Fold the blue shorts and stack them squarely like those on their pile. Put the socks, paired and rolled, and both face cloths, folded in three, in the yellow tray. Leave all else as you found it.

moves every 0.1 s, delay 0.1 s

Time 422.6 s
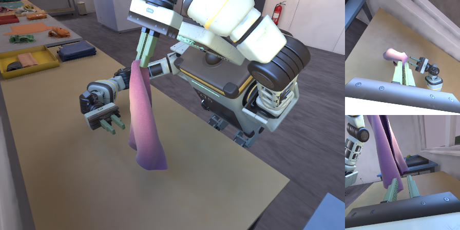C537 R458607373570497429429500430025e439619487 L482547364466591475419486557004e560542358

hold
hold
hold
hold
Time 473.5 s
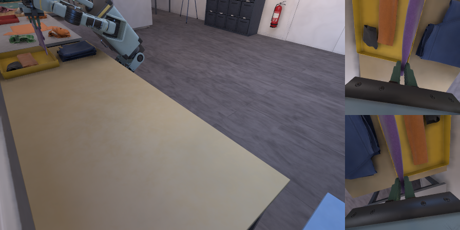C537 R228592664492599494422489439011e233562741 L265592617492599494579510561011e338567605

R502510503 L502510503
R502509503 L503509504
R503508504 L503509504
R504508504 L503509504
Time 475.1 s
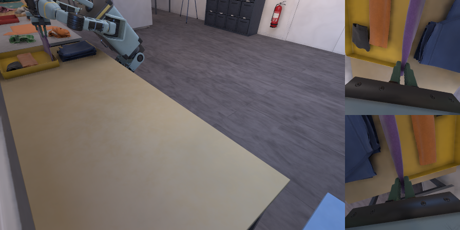C537 R231607668491599493422488439011e228569748 L268607621490599492578512561011e342574599

R495505496499500502500 L495506496
R493505495499500502500 L494506495498500502500
R492506494499500502500 L492506494498500502500
R492507494498500502500 L492506494498500502500
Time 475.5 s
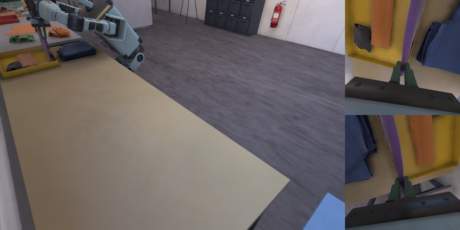C537 R229609667488599491422485439011e227570747 L266610619488599491578515561011e342576599

R492507494498500502500 L492507495499500502500
R492508495498500502500 L492508495499500502500
R492509494e500501499 L492509494498500502500
R492509494499500502500 L492509493498500502500
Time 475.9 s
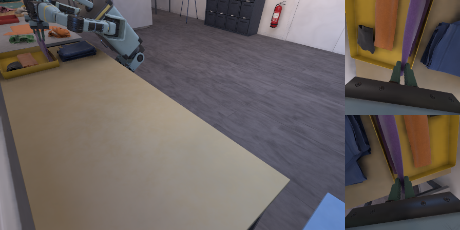C537 R226612664485598489422482440011e227572747 L262612617486598489577518561011e341577599

R491509494499500502500 L491510493499500502500
R491510494498500502500 L491510494499500502500
R491511494498500502500 L491511494498500502500
R491511494499500502500 L491510494498500502500
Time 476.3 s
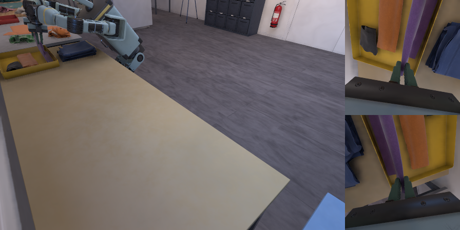C537 R221617661482597486423478440011e227573746 L258617614483598487577522560011e339580599

R491510493499500502500 L491509494498500502500
R492509494498500502500 L492509494499500502500
R492509495 L492510493499500502500
R491509494499500501500 L491509493
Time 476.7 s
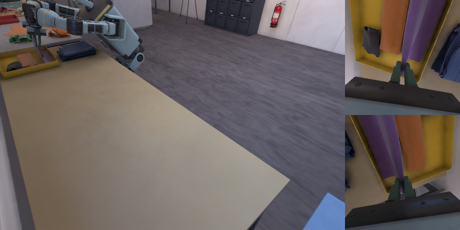C537 R218621659480597484424474441011e226576745 L255621611480597484576526560011e338582599

R491509493 L491509494499500501500
R491509493499500501500 L491509494
R491509494 L491509494499500501500
R491509494499500501500 L491509493
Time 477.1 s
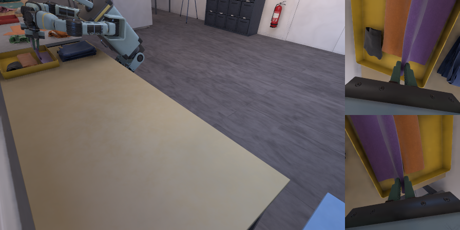C537 R214625656479596483424473441011e226579743 L251625609478596483576527559011e336584600

R491509494499500502500 L492509493499500501500
R492508494 L492508494
R493507495 L493507495499500501500
R493506495499500501500 L493506495
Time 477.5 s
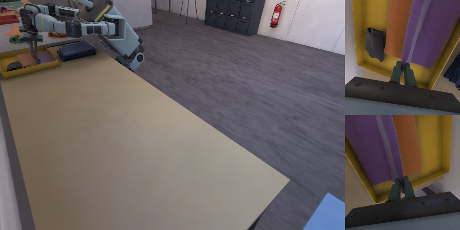C537 R210629653477596482424471441011e226581740 L247629606477596482575529559011e334586601

R494506496 L494505496499500502500
R495504497499500501500 L495504497
R498502498 L498503498
hold
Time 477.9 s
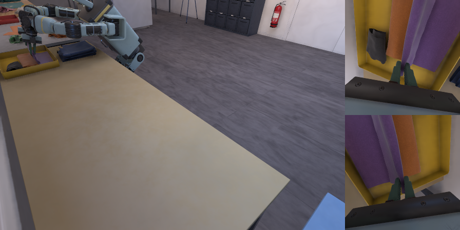C537 R207632651476595481425469442011e226583739 L244632604476595481575531559011e333588601

hold
hold
R501500502 L501499501
R503500503500500501500 L504499503e504496498
R506499504 L506499504499500501500
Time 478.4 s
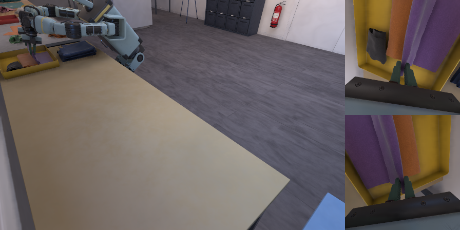C537 R207632651476595481425469442011e226583739 L244632604476595481575531559011e333588601

R508499505499500501500 L507500505
R507499505 L508500505499500501500
R507500505499500501500 L508500505
R508500505 L507500505
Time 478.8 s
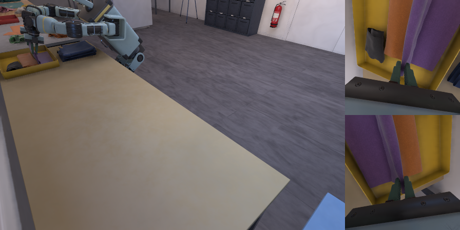C537 R210632653474594480425467442011e225582742 L247632606474594479574533558011e336587599

R508500506 L507500505500500500500
R507500506 L507500505
R507501505 L507501505
R507502504 L507502505
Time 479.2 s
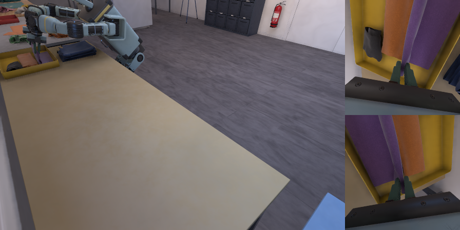C537 R213632656473594479426466442011e224582745 L250632608473594479574534558011e338587598

R507503505 L506503504
R507504505 L506504504
R507504505e499498506 L506505505
R506504505e500496504 L506505505
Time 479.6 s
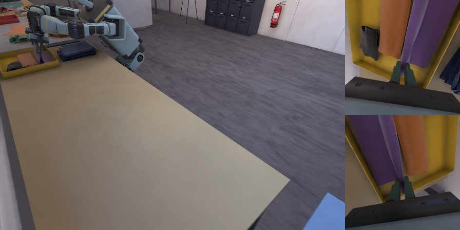C537 R217633658473594479426466442011e224582747 L253633610473594479574534558011e340587597

R506504504e499500505 L506504504
R506506504e499502503 L506505504
R506505504501500499500 L505504504501500499500
R506506504502500498500 L505506504501500498500
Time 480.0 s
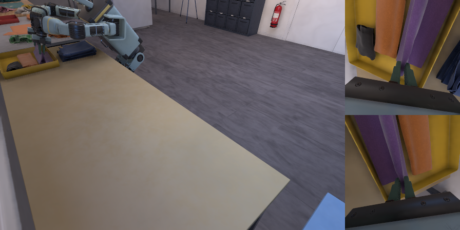C537 R219634660473594479426466442011e223581748 L256635612473594479574534558011e342588596

R506506504502500498500 L505506504501500498500
R506508504501500498500 L505508504502500498500
R506508504501500498500 L505508503502500498500
R505508503501500498500 L504507503501500498500
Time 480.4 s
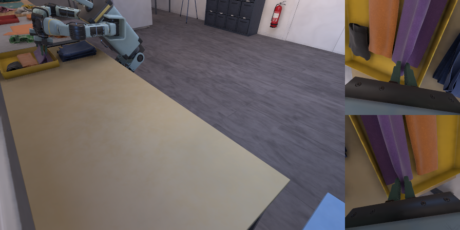C537 R222638662476595482425470442011e223582749 L258638614476595481575530559011e342589595

R504507503502500498500 L504507503501500498500
R503507503502500498500 L504508503502500498500
R503508502502500497500 L504508502502500497500
R504509502502500497500 L503508502502500497500
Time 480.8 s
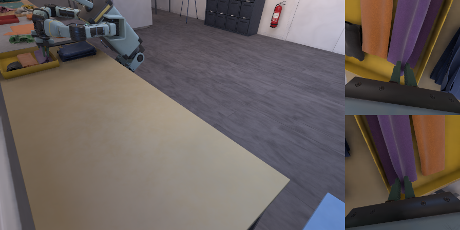C537 R224641663479596484424473441011e223584749 L260641615479596483576527559011e342591595

R503509503502499497500 L503508502502500497500
R503508503502499497500 L503509502503500497500
R503508502502500497500 L503509502503500497500
R503508501503501497500 L503508502502500497500
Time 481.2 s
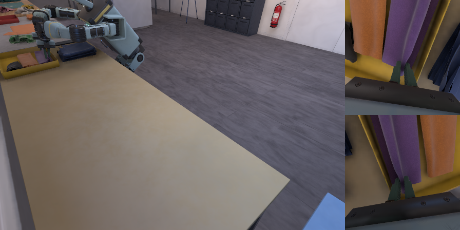C537 R225644664483598486423478440011e222586748 L261644616483598486577522560011e342593595

R502507502503500497500 L502507502502500497500
R502506502502500497500 L502506502502500497500
R502505501502500498500 L502504501502500498500
hold
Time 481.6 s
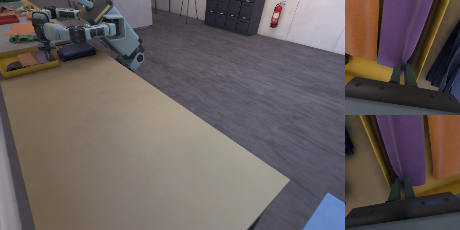C537 R226647665487599490422484439011e222588747 L262648617487599490578516561011e341594595

L500501500
R500500500500500499500
hold
hold
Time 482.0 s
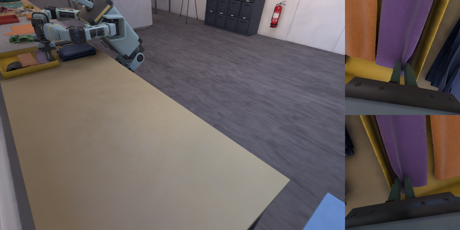C537 R227648665489599492422486439011e223588747 L263648617489599491578514561011e341595595

R499500499500500500510 L499500499500500499510
R497500498500500500513 L498499498500500499513
R497500498 L497499498500500500500
R498499498 L497499498
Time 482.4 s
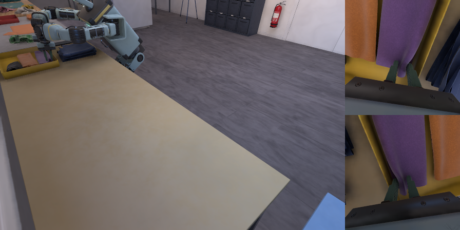C537 R226648665489599492422486439024e223588746 L262648617489599491578514561024e340595595

R499498499 L499499499
R500498501 L501498500
R501497502 L502497501
R502496501 L502496502
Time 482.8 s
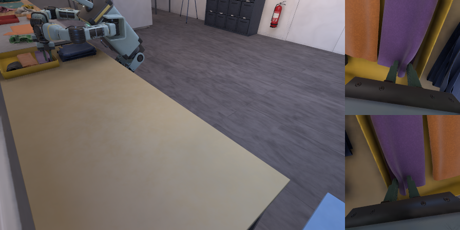C537 R226648664489599492422486439024e223588746 L262648617489599491578514561024e340594596

R502495501 L502496502
R501494501500500500504 L502494501500500500504
R500492500 L501491500
R500489500500500500507 L500488500500500500503
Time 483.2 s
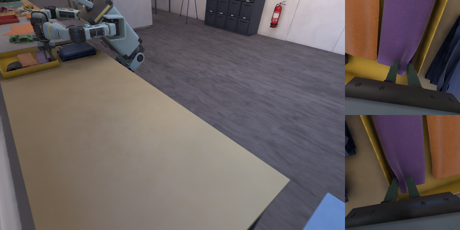C537 R226646665489599492422486439024e223587747 L263646617489599491578514561028e341594595

R500484499 L499485499
R499481499500500500504 L499482499500500500504e499489502
R498481499 L498481499e500488502
R498481499500500500505 L498481499500500500505e500489502
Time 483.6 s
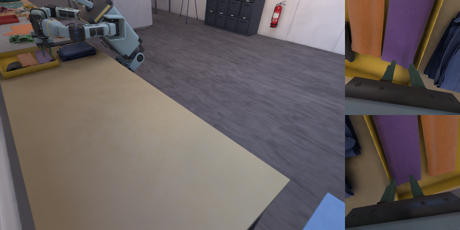C537 R226639665489599491422486439035e223584747 L262639617489599491578514561035e341590596

R498483499 L498482499
R497483498500500500505 L497482498500500500505
R496483498 L497483498
R495483498500500501505 L497483497500500500505
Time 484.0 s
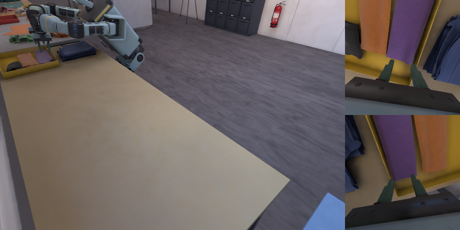C537 R225631664489599491422486439045e224581746 L261631616489599491578514561045e340586597

R495484498 L496483496
R495484498500500500505 L496484495500500500505
R495485498 L496486496
R495487498500500500505 L496487496500500500505
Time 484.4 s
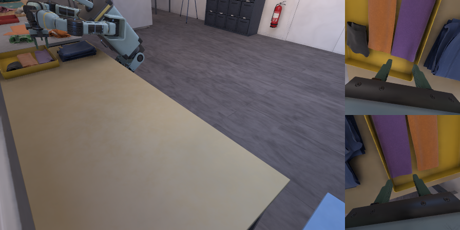C537 R223624663489599491422486439055e225578745 L260624614489599491578514561055e339583599

R496489498 L497488497
R496491499 L498491498
R498495499 L499495498
hold
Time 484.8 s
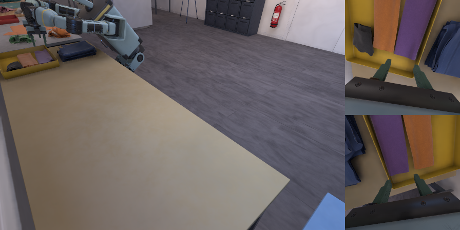C537 R221620662489599491422486439060e226576744 L258619613489599491578514561060e337580600

L500500500
R500500500
R500499500500500500506 L500499500500500500506
R501495502 L502495500
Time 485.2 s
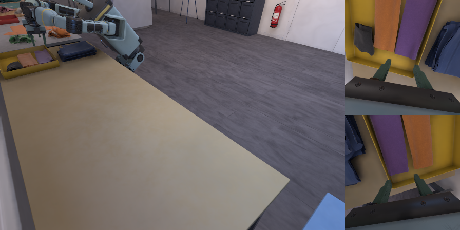C537 R221619662489599491422486439060e226576744 L258619613489599491578514561061e337580600

R501490504500500500512e502491503 L503490500500500500506
R501485506 L505486500
R501482507500500500506 L506483500500500500507
R502481507 L508481500
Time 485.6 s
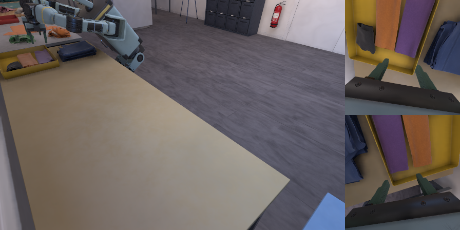C537 R221614664489599491422486439078e227573745 L260614613489599491578514561078e338578600

R502480508500500500506 L508480500500500500506
R503481509 L509481500
R503482510500500500505 L510482500500500500505
R503483512 L512483500
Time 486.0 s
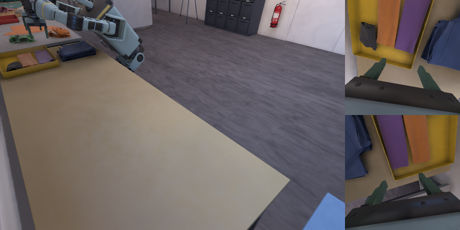C537 R222605668489599491422486439089e228569748 L264605613489599491578514561090e340575600

R504484514500500500505 L515484500500500500505
R505484517 L519484501
R506484520500500500505 L523484501500500500505
R507484521 L525484501e521491494
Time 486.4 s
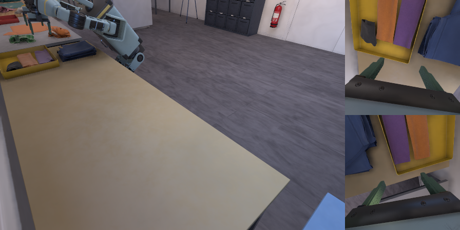C537 R224598674489599491422486439099e228566753 L271598613489599491578514561100e345572599

R507485522501500500506 L526484501501500499505
R507486521 L524486501
R506488519500500500504 L522488501500500500505
R505490516 L519490501
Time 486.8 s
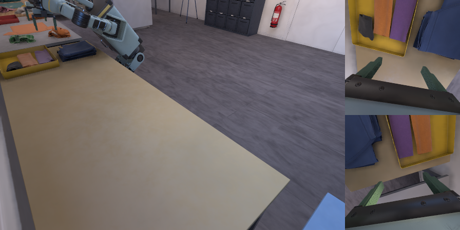C537 R227591684488599491422486439109e228564760 L282592613489599491578514561110e353568596

R504491513 L515491500
R502495507 L508495500
hold
L500501500
